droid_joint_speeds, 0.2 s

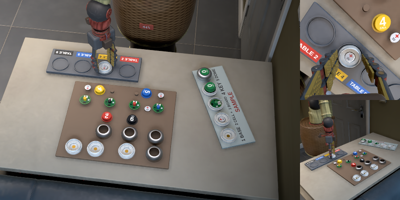R joints 15 15 40 104 1 21 -64, 469 -116 46, -1 0 -100, 75 -67 -1, 57. Torso joints 252. Base. Camera 1612 243 1426, -59 -9 -80, -18 98 2

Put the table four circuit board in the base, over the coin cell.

[0.00, -0.09, -0.05, 0.04, 0.00, 0.10, 0.00, 0.57, 0.000, 0.000, 0.000, 0.00]
